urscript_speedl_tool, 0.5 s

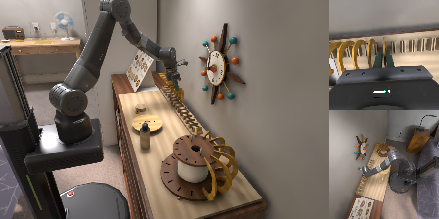R 93 509 1154, 28 96 9, 31 0 -95, 10. Base. Camera 655, 2 49 87, 100 -4 0

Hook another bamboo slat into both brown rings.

speedl(in_tool([0.001, 0.004, 0.000, 0.00, 0.00, 0.00]), a=5)
rq_move(255)
set_base([0.000, 0.000, 0.000])
